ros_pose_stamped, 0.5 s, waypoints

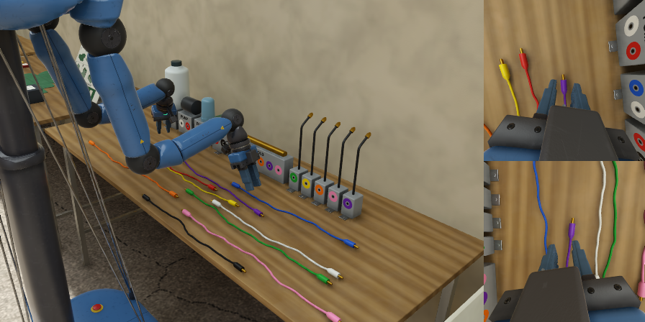R 485 -334 91, 7 -39 -92, -98 -18 0, 28. L 532 283 91, 13 37 -92, 94 -34 0, 28. Base. Camera -441 -1341 822, 59 68 -43, 76 -66 0
right_pose: {position: {x: 0.4854, y: -0.3343, z: 0.0909}, orientation: {x: 0.753, y: -0.626, z: 0.154, w: 0.128}}
right_gripper: {position: 0.0282}
left_pose: {position: {x: 0.5325, y: 0.2827, z: 0.0910}, orientation: {x: -0.801, y: -0.564, z: -0.165, w: 0.118}}
left_gripper: {position: 0.0282}
base: {forward: 0.0000, left: 0.0000, turn_left: 0.000}

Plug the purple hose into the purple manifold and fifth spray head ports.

right_pose: {position: {x: 0.4831, y: -0.3513, z: 0.0679}, orientation: {x: 0.662, y: -0.729, z: 0.118, w: 0.131}}
left_pose: {position: {x: 0.5395, y: 0.2895, z: 0.0691}, orientation: {x: -0.729, y: -0.662, z: -0.129, w: 0.116}}
base: {forward: -0.0001, left: -0.0001, turn_left: 0.000}
